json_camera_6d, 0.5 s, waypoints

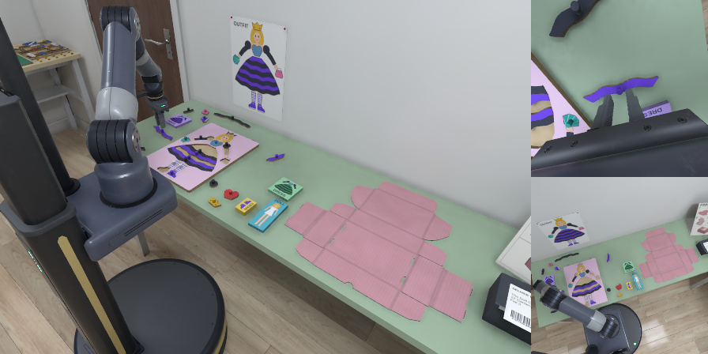R -458 -233 1441, -2 79 62, -67 -47 57, 24. Base. Camera 763, 2 -79 -61
{"arm": {"position": [-0.458, -0.233, 1.441], "rotation": [-0.742, 0.400, -0.538, -0.670, -0.470, 0.575], "gripper": 0.024}, "base": [0.000, 0.000, 0.000]}

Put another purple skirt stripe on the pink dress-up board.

{"arm": {"position": [-0.459, -0.211, 1.459], "rotation": [-0.742, 0.400, -0.538, -0.670, -0.470, 0.575], "gripper": 0.024}, "base": [0.000, 0.001, 0.000]}
